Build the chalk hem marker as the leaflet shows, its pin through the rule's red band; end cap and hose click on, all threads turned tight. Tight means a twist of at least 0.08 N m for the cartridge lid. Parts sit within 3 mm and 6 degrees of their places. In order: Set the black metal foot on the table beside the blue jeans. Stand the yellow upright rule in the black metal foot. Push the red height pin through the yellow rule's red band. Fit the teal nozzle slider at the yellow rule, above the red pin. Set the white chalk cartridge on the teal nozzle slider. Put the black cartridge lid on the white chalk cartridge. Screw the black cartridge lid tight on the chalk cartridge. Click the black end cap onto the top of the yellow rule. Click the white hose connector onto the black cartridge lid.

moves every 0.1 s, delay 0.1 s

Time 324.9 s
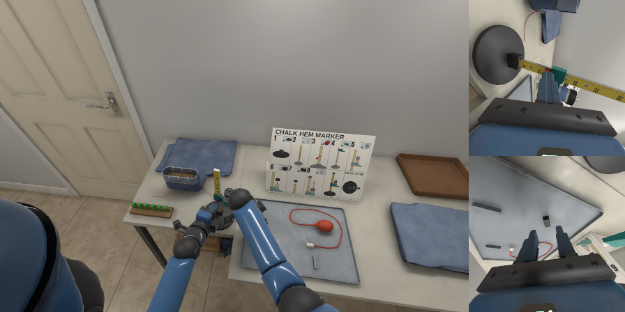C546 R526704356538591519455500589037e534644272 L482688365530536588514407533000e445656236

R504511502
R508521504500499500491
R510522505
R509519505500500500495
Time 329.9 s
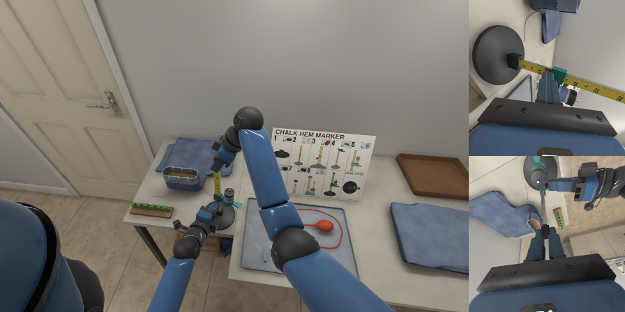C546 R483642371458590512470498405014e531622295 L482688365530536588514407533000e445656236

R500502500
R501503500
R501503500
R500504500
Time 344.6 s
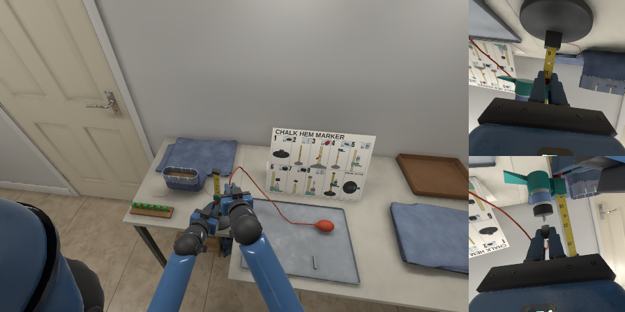C546 R494663367479542588402492481014e543656246 L482692365530543585406498534013e446656238

R500504499
R500504500
R500504500
R500505500
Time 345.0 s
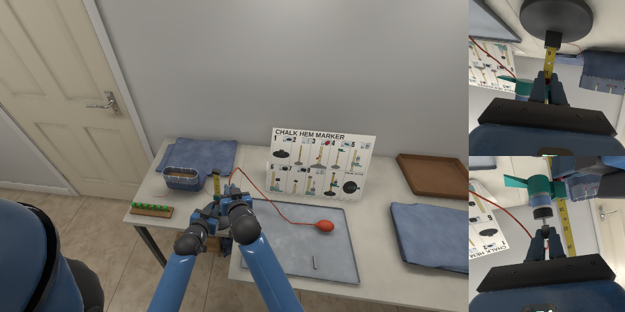C546 R494664367479542588402492481014e543656246 L482692365529543585406498534013e446656238

R500506500
hold
hold
R501499500
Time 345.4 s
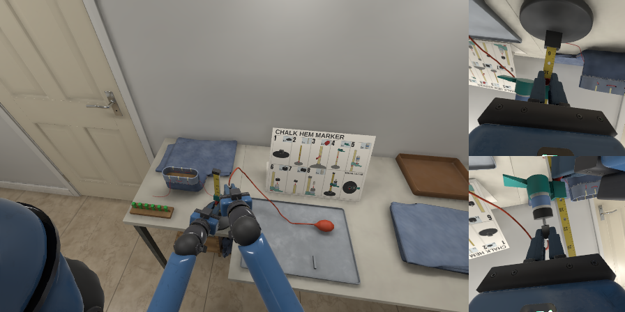C546 R494665367479541589402492481014e543656246 L482692366529543585406498534013e446656239

R501493500
R500492501
R500496500
hold
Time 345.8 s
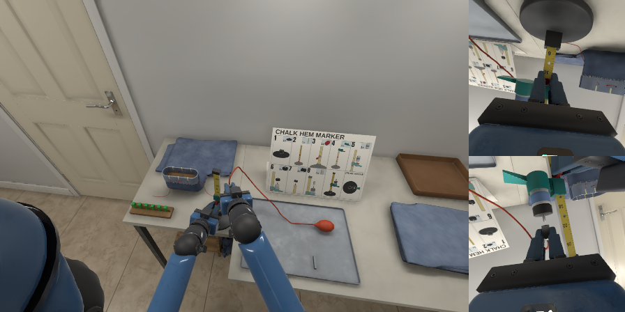C546 R494663367479543588402492481014e543655246 L482692365530543585406498534013e446656238

hold
hold
hold
R499502500501500499500
R499504501
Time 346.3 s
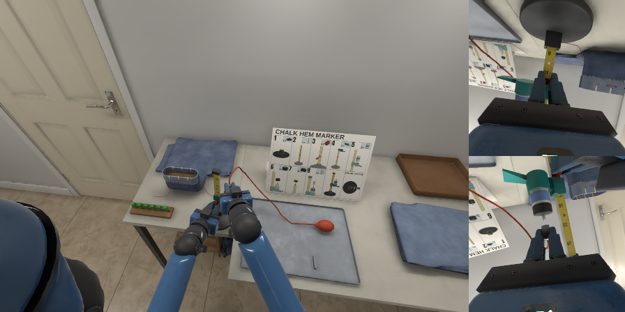C546 R494662367479542588402492481014e543655246 L482692365530543585406498534013e446656238

R499504500
R500503500
R500504500
R500504500
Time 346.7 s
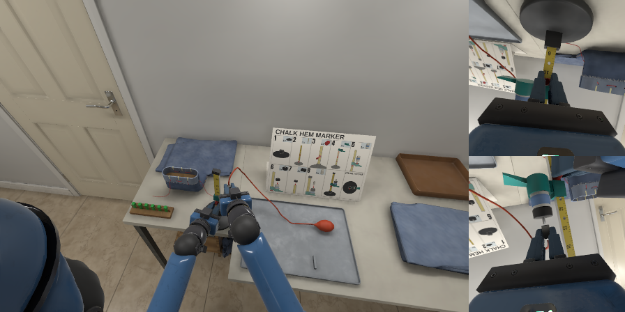C546 R494664367480542588402493481014e543656246 L482692365530543585406498534013e446656238

R500504500
R500504499
R500503499
hold
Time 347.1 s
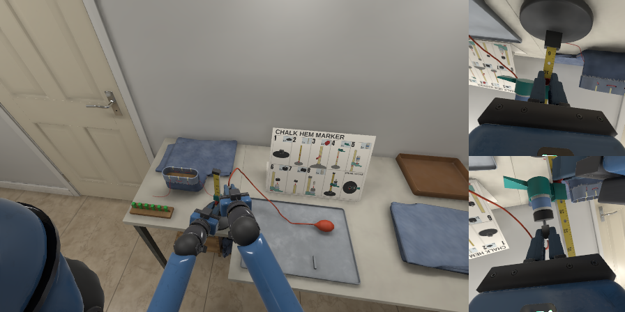C546 R494666367480541589402493481014e543656246 L482692365530543585406498534013e446656238

hold
R499510500
R499518500
R499521499499500499500
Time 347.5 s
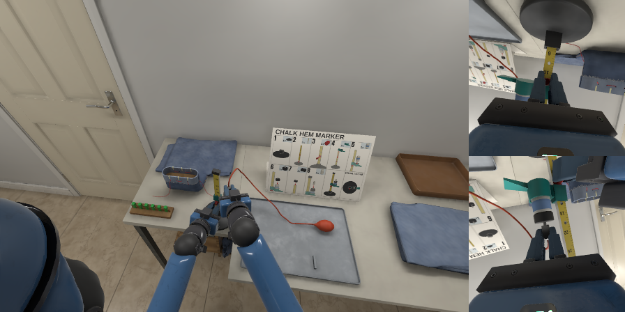C546 R494667368480540590402493481014e543656246 L481692366529543585406498533013e446656239

R498524498
R498528499
R498532499
R498530499
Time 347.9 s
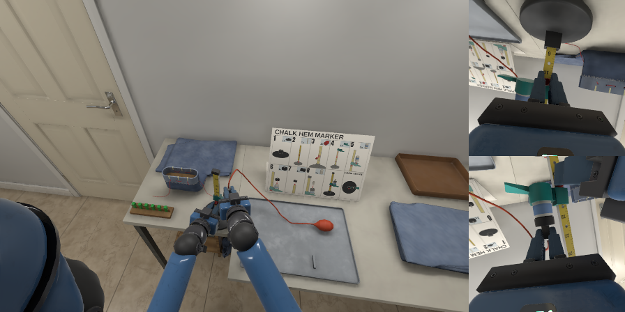C546 R493669368480535591402493481014e543656246 L481692366529543586406497533013e446656240

R498528500
R498520500
R498512500
R499504501
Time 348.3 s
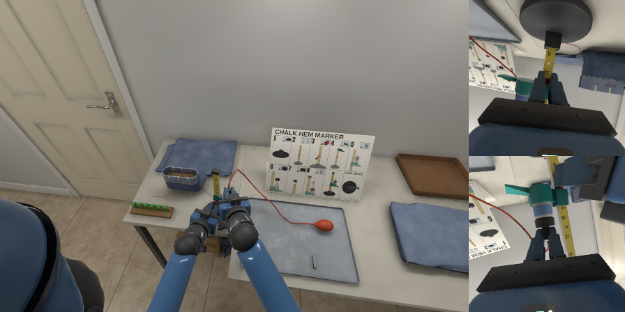C546 R494669368480538591402493481014e543656245 L481692366529543586406497533013e446656239

R499498501
R500495500
R500494500
R500495500
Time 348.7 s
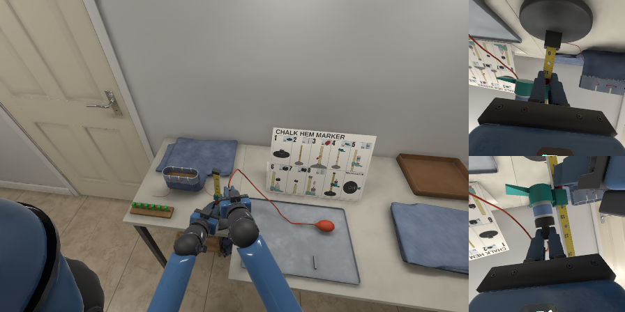C546 R494667367480542589402494481014e543656245 L482692365530543585406498534013e446656238

hold
hold
hold
R500502499
R500505499500500500520
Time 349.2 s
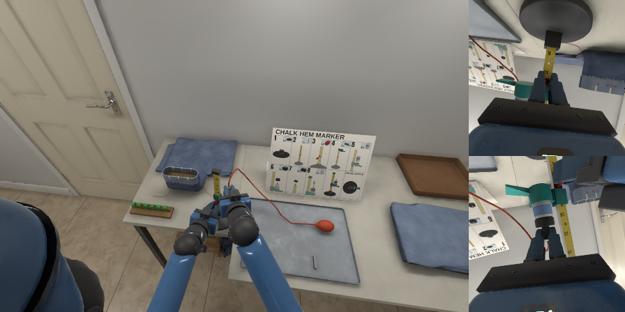C546 R494667367480542589402494481014e543656246 L482692365529543585406498534013e446656238

hold
hold
hold
hold
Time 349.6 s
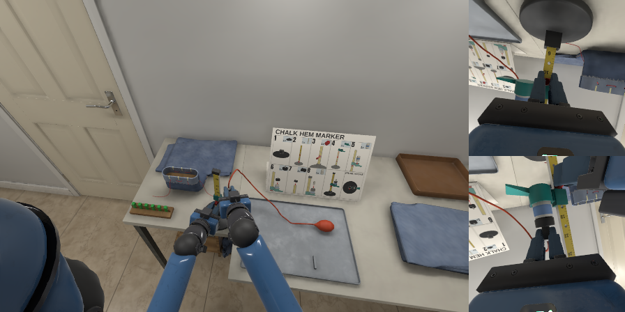C546 R494668367480542589402494481028e543656245 L482692365529543585406498534013e446656238

R500501500
hold
hold
L501500500500500500512
hold
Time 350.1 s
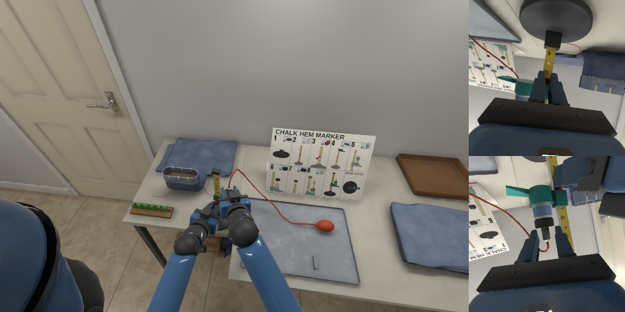C546 R494668367480542589402494481034e543656245 L482692365529543585406498534013e446656238

hold
hold
hold
hold
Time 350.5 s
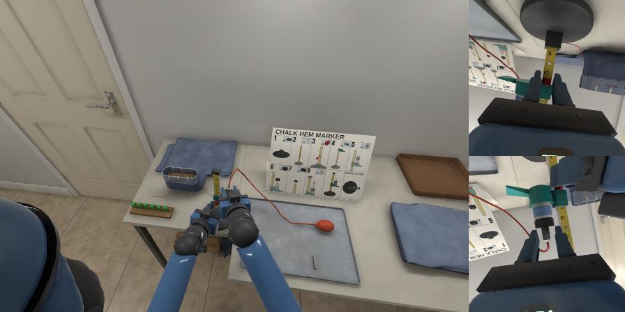C546 R494668367480542589402494481034e543656245 L482692365529543585406498534025e446656238

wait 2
R504493486 L495492485500500500505
R507486472 L490485471500500500510
R507482465 L488483465
R508481465 L490484467
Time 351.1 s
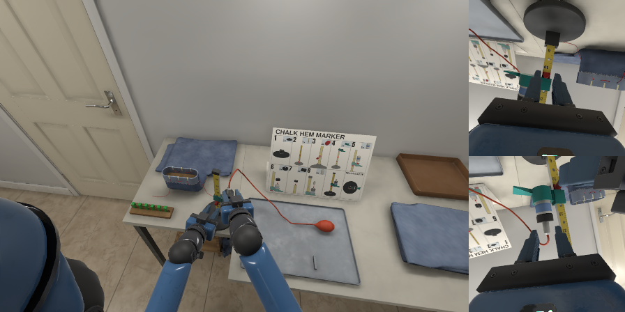C546 R496663357480542588402494481034e546657237 L478687355529543585406498534035e444653227

R508479466 L494490481
R507476468 L498497496
R507476471
R507478475
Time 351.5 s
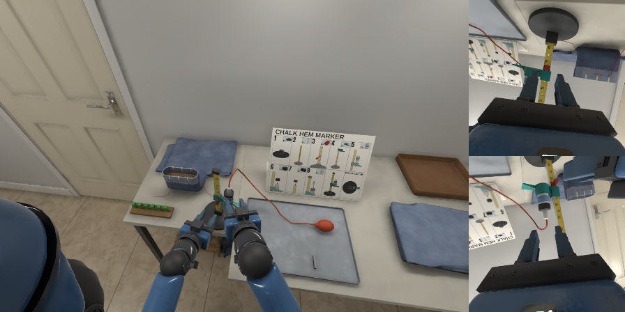C546 R499653342480542589402494481034e552658228 L477684350530543585406498534035e444651222

R504486485
R501495495
R500499499
hold
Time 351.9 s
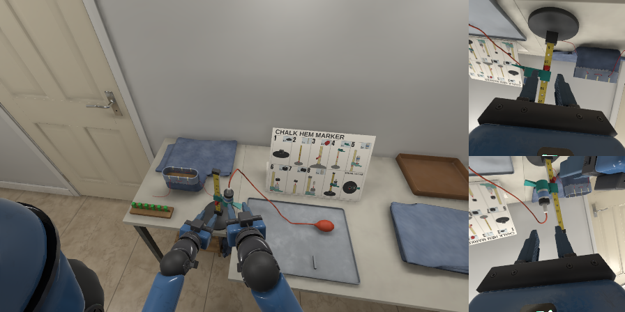C546 R500650338480542589402494481034e553659227 L477684351529543585406498534035e444651223

hold
hold
hold
R499500501
